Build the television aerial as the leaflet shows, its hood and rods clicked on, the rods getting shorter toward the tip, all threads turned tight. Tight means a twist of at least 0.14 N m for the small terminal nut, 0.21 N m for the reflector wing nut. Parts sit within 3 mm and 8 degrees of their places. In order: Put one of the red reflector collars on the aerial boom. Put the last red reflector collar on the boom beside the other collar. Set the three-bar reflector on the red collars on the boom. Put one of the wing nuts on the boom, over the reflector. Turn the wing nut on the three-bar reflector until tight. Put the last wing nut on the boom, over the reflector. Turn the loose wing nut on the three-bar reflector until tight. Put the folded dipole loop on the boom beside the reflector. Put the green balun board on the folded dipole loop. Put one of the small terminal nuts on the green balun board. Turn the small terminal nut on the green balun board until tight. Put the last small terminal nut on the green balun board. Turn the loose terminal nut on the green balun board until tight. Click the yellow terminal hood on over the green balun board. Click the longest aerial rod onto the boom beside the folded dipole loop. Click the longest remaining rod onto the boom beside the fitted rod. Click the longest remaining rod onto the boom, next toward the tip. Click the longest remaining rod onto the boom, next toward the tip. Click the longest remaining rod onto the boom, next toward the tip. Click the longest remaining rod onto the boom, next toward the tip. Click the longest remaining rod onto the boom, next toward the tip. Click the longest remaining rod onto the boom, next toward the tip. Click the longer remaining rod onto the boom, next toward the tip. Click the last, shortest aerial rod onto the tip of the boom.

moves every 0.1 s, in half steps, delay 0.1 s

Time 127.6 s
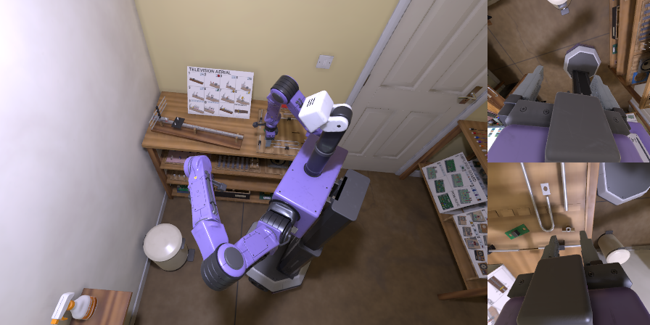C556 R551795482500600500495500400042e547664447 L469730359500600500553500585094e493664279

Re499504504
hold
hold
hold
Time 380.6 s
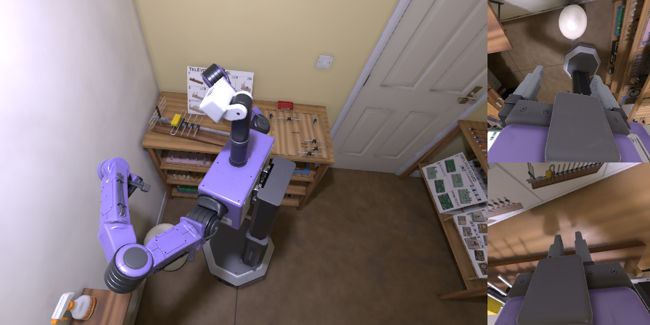C556 R477799528500600500597500478026e476676479 L402730354500600500541500591094e436663278

B468501466
R511498497 L510496499 B454502453
R517496497 L516492499 B448502446
B449502448
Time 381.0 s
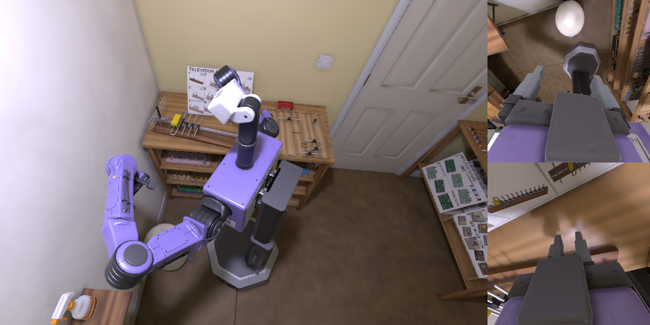C556 R500799526501600500595499469026e495676476 L410731359501600500549499587094e438663280

R500498500 B458502456
B472501470
R489502503
R487502504 L490506501
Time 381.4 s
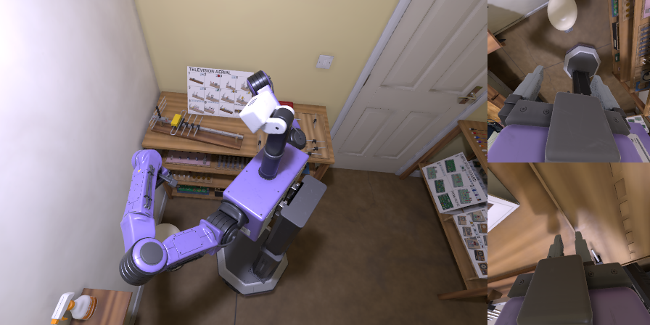C556 R538798518499600501590501457026e524676470 L427729363500600500560500580094e443663282

hold
L497502500
hold
hold
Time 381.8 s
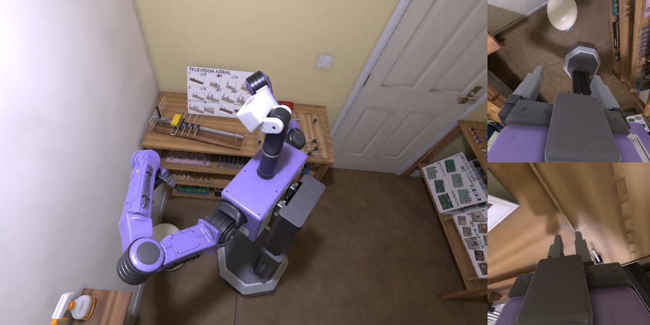C556 R536799518500600500590500457026e524676470 L425730363501600500560500580094e443663282

hold
hold
hold
hold
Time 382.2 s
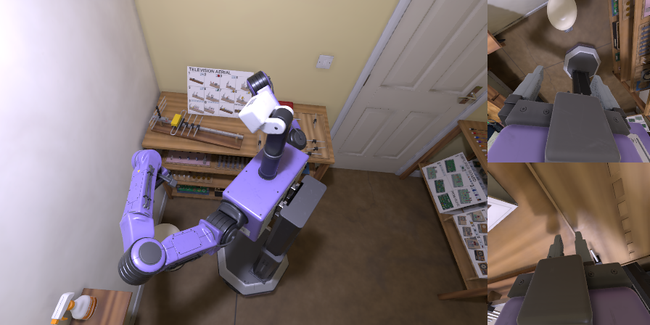C556 R537799518500600500590500457026e524676470 L426730363500600500560500580094e443663282

hold
R508484503500504500500
R520472509500510500500
R548470521500526500500
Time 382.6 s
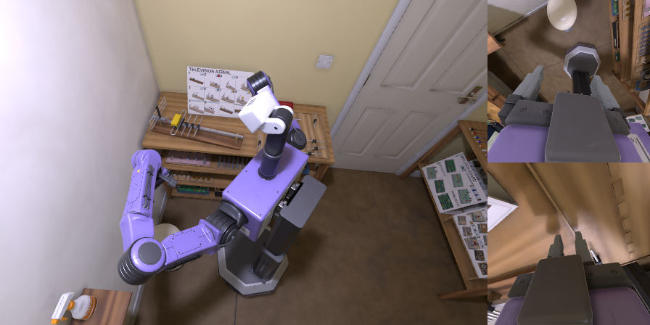C556 R537798518500600500590500457026e524676470 L426730363500600500560500580094e443663282

R577478531500544500500
R610486544499564501500
R629492553499578501500
R642494560500584500500
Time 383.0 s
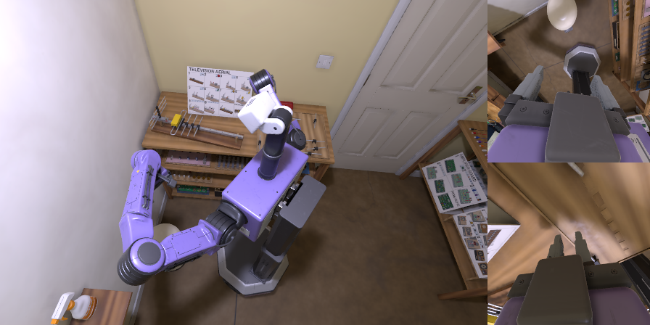C556 R549794523500600500577500436026e531675474 L426730363501600500560500580094e443663282

R648492560500588500503e561538546
R649492562500588500500
R648490560500588500500
R639492557500582497500
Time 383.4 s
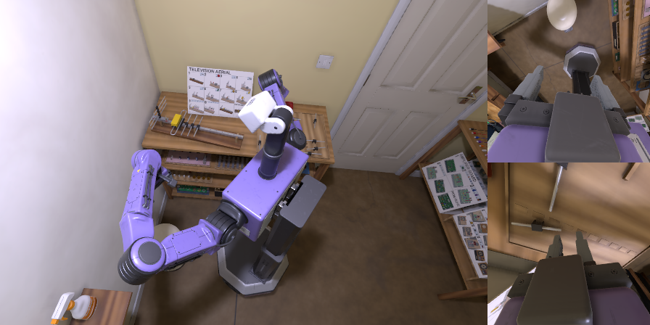C556 R569793532499600500544500410029e539680479 L426730363500600500560500580094e443663282

R625494552501574499500
R594504537501554499500
R562512524501536499500
R532514513
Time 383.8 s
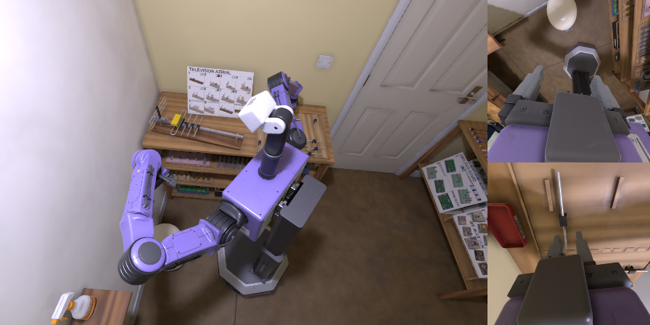C556 R589792540500600500504500400029e551687485 L426730364500600500560500580094e443663282

R515510507
hold
R501502501
hold
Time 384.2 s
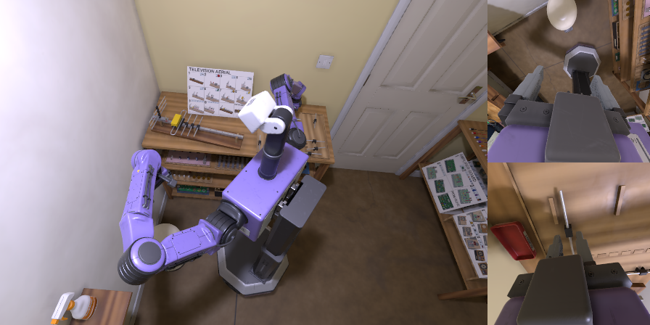C556 R593794542500600500497500400029e554690486 L426730363500600500560500580094e443663282

hold
R499510499
R499522499
R499534499
R500538500
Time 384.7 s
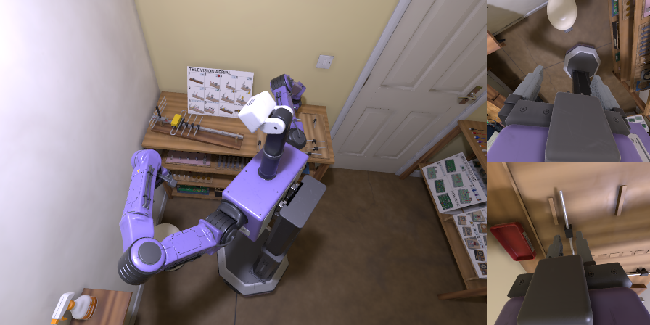C556 R593796542500600500497500400029e554692487 L426730363500600500560500580094e443663282

R500536500
R500528500
R500520500
R500512497
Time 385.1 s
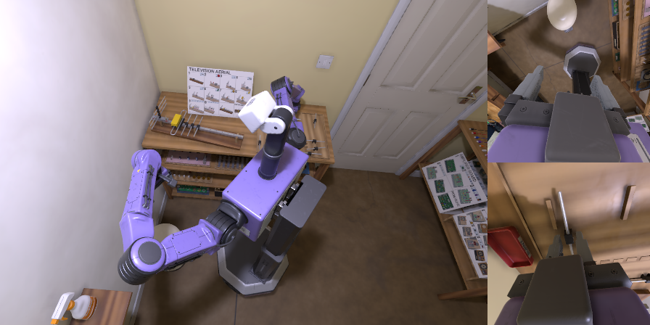C556 R593801542500600500497500400029e555695488 L426730364500600500560500580094e443663282

R501508499
hold
hold
hold
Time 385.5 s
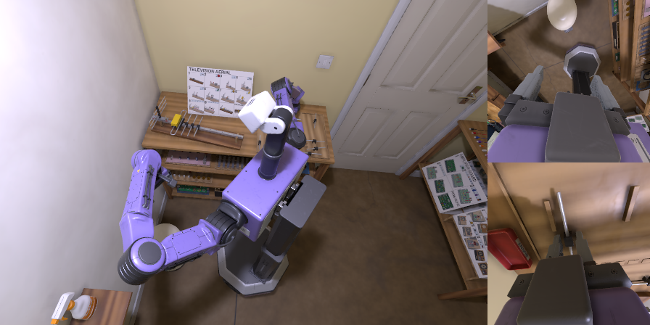C556 R593803542500600500497500400029e555696488 L426730363500600500560500580094e443663282

R500498500500500500471
hold
hold
hold
